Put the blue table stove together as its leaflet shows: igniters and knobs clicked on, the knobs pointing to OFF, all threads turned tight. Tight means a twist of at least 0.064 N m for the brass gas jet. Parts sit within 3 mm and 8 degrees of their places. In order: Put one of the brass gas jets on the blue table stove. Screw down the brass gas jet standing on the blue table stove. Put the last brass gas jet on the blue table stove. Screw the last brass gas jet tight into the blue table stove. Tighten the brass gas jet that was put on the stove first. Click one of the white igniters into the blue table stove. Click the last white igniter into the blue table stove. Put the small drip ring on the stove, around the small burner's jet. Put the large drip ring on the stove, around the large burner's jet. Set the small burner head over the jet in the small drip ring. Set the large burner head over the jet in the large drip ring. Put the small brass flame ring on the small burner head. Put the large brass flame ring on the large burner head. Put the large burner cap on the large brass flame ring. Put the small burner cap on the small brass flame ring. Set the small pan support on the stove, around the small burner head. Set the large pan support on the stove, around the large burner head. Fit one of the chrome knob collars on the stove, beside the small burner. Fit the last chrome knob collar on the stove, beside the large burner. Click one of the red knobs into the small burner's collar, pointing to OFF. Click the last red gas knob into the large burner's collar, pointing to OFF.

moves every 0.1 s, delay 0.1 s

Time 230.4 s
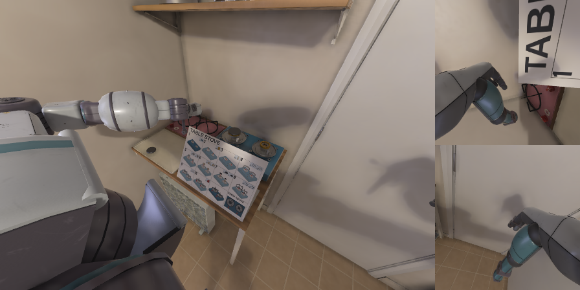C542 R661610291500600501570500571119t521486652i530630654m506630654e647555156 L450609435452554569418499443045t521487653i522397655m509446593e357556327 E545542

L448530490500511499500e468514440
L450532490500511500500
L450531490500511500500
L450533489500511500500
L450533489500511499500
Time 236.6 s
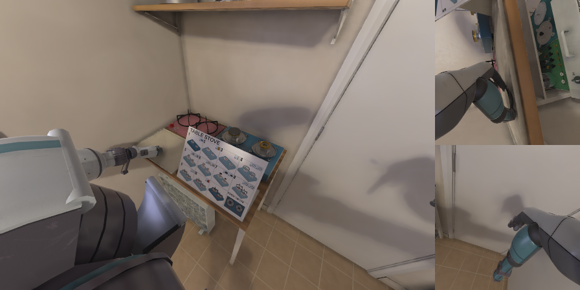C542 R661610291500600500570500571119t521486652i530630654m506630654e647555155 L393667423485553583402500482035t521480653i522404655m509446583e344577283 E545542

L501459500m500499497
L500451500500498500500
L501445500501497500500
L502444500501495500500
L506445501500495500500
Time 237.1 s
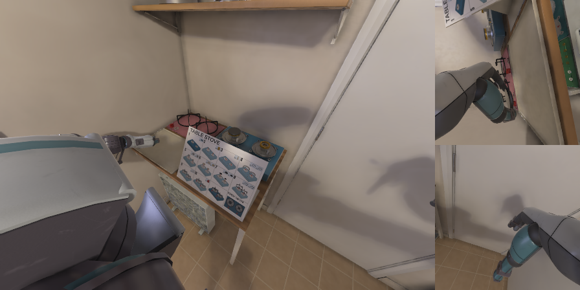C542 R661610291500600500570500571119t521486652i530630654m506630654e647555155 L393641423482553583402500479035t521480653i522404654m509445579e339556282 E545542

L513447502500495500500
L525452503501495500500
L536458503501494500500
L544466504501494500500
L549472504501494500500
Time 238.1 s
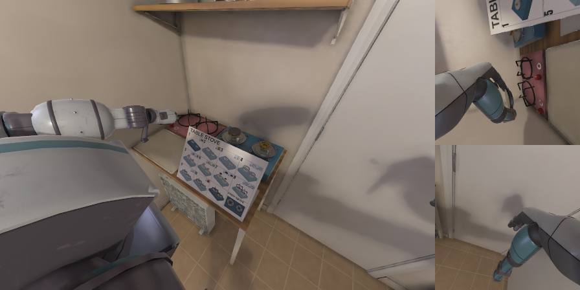C542 R661610291500600500570500571119t521486652i530630654m506630654e647555156 L432608425466554577409500459035t521480653i522404654m509445579e344545303 E545542

L555481503500494500500
L555482502501493500500e527506552
L556484500501493500500e531505554
L556488497500493500500e535503555
L557491495500493500500
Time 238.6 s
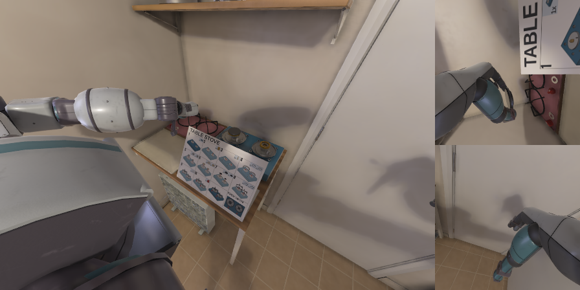C542 R661610291500600500570500571119t521486652i530630654m506630654e647555155 L457600426458554573413500450035t521480653i522404654m509445579e354547323 E545542

L557495493500493500500
L557497492500493501500
L557498490500493501500
L557499490500494500500
L557500489500494500500
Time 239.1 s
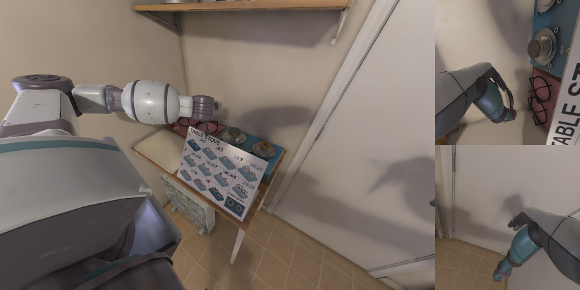C542 R661610291500600500570500571119t521486652i530630654m506630654e647555156 L487598422449554567421500439035t521480653i522404654m509445579e383545356 E545542

L556500490500493500500
L557500489500493500500e569495539
L556500490500494500500e570494533
L557499490500494501500e570495528
L556499489500494500500e570498523
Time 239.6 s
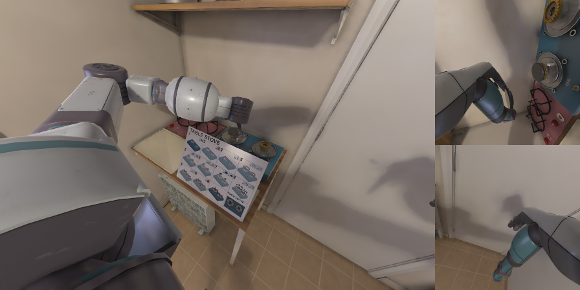C542 R661610291500600500570500571119t521486652i530630654m506630654e647555155 L515598416441554561428500431035t521480653i522404654m509445579e416543374 E545542

L556500488500494500500e570499518
L555501489500494500500e569502514
L556497490500494500500e568501509
L556500489500495500500e567502506
L556501489500496500500e565503502
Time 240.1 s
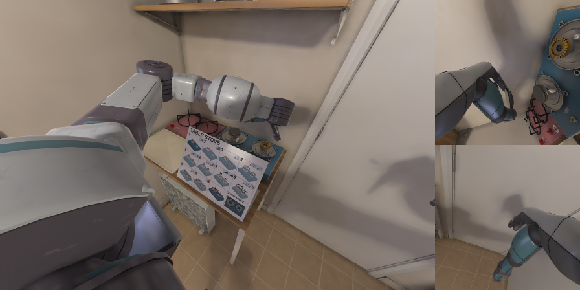C542 R661611291500600500570500571119t521486652i530630654m506630654e647555156 L540598412435554554435499424035t521480653i522404654m509445579e445543380 E545542

L555503489500496500500e563504498
L550513491500495500500e559509495
L543526492500496500500
L530538494500497500500
L518540497
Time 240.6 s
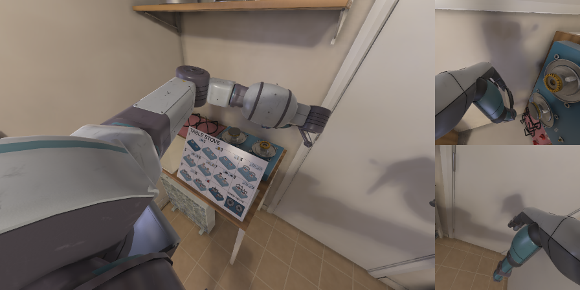C542 R661611291500600500570500571119t521486652i530630654m506630654e647555156 L566607407430553548442498418035t521480653i522404654m509445579e479550378 E545542

L507537499e512518496
L501533500e506514497
L499524499e502510498
L499517499
L499509500
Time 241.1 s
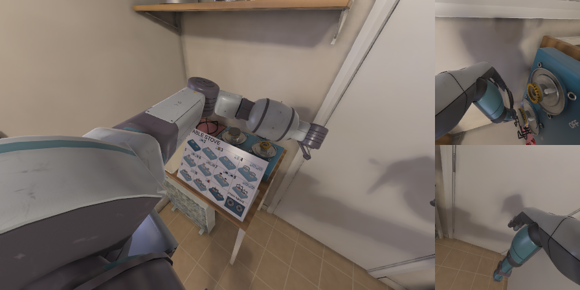C542 R661610291500600500570500571119t521486652i530630654m506630654e647555156 L568622406431554548442499418035t521480653i522404654m509445579e484557377 E545542

L500504500
hold
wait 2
Le502494501
Le506483501
Le509475500
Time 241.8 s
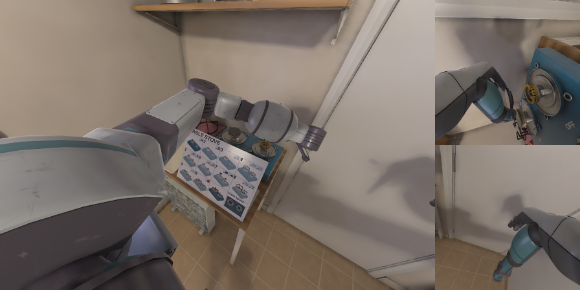C542 R661610291500600500570500571119t521486652i530630654m506630654e647555155 L568623406431554548442499418035t521480653i522404654m509445579e484555377 E545542

Le510472499
Le511472498
Le512473497
Le511474497
hold
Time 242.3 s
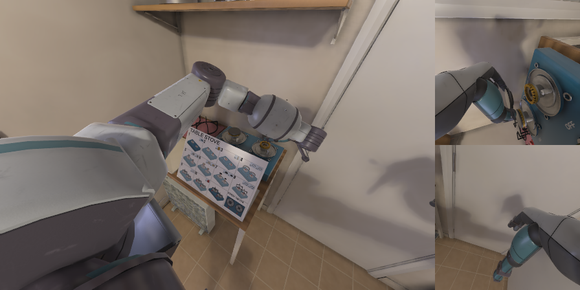C542 R661610291500600500570500571119t521486652i530630654m506630654e647555156 L568623406431553549442499418035t521480653i522404654m509445579e490541376 E545542

L500500500
hold
hold
hold
hold
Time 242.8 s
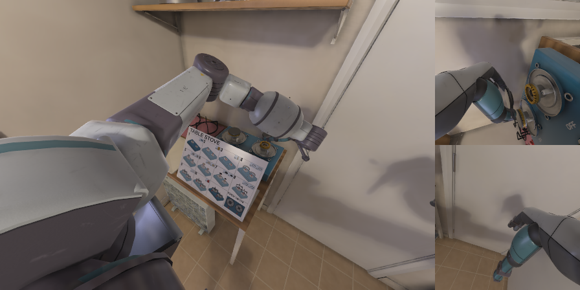C542 R661610291500600500570500571119t521486652i530630654m506630654e647555155 L568623406431554548442499418035t521480653i522404654m509445579e490540376 E545542

L500508500
L500517500499500499500
L499523500e504511499
L500520501e505508498
L500516500
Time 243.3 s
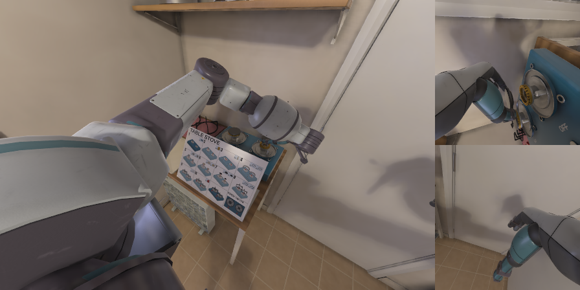C542 R661610291500600500570500571119t521486652i530630654m506630654e647555155 L568629406431555548442499418035t521480653i522404654m509445579e491543375 E545542

L500512500
L500506500
hold
hold
hold
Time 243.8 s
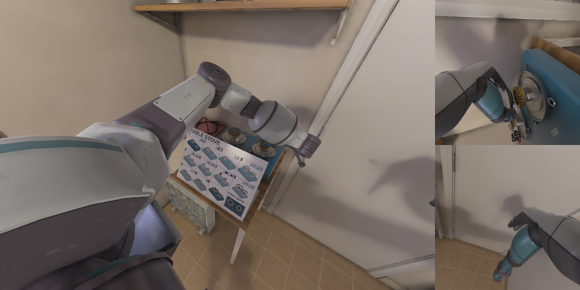C542 R661610292500600500570500571119t521486652i530630654m506630654e647555156 L568634407431555548442499418035t521480653i522404654m509445579e492546375 E545542

L501502498497500496500
L502503498493500492500
L501505499494500493500
L499506500
L498506501
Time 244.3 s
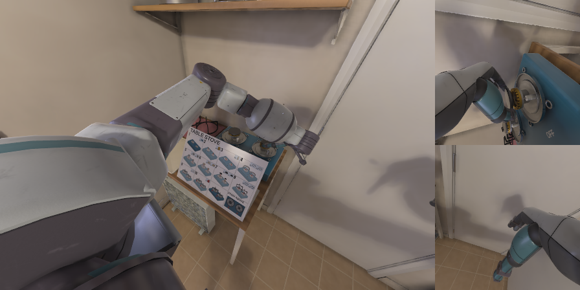C542 R661610292500600500570500571119t521486652i530630654m506630654e647555156 L569636406436563544442498418035t521480653i522404654m509445579e488546377 E545542

L497503503501500501500
L497500503
L496501502502500502500
L498502501503500503500
L500503500503500505500
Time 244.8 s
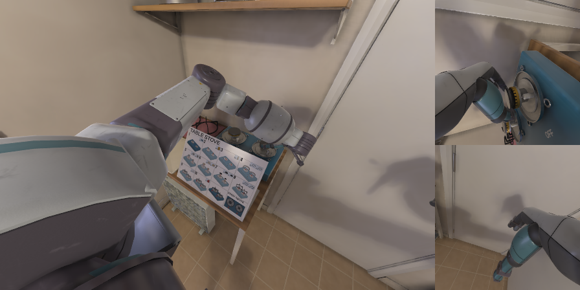C542 R661610292500600500570500571119t521486652i530630654m506630654e647555156 L567637407434560545442499418035t521480653i522404654m509445579e488548376 E545542

L502504499503500505500
L502504498503500504500e512500497
L501503498
L501501499
hold
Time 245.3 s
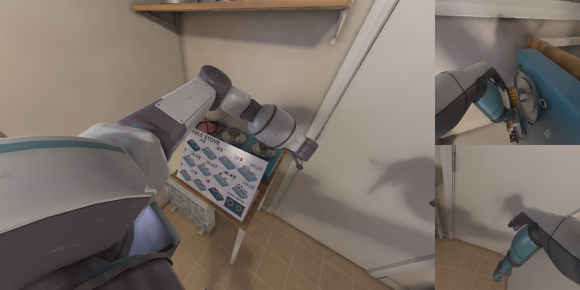C542 R661610291500600500570500571119t521486652i530630654m506630654e647555155 L567638406431555548442498418035t521480653i522404654m509445579e492548375 E545542

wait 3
Lt501492499i501507499
L500501500t501500500i501500500
Lt500501500i500499500
L500500500
Lt500501500i500499500
L500498500
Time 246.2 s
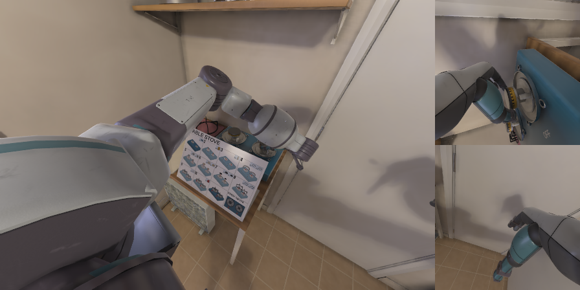C542 R661610291500600500570500571119t521486652i530630654m506630654e647555156 L568638406431555547442498418038t521482653i521402654m509445579e493548375 E545542

L500491500t500504500i500496500
L500482500
L500475500t500503500i500498500m500500502
L500476500m500501507e496485501
L500484500m500500507
